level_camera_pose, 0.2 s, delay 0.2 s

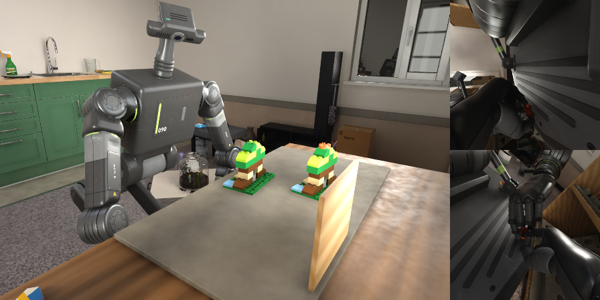R -147 857 898, 2 100 9, 64 -8 76, 0, tips 33 78 94, 28 109 122, 5 41 64, -10 37 59, -22 38 55. L -121 850 966, 21 73 -65, 95 0 31, 15, tips 15 -26 124, 15 -68 125, 6 -44 67, -9 -40 59, -21 -40 54. Base. Camera 1117, 0 31 95, 100 -1 0
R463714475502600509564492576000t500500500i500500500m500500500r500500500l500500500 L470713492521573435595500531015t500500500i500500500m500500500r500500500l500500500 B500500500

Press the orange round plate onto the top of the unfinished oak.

R463713474 L470713492522573435595500531000t501490498i501510498m500500497r500499498l500499498
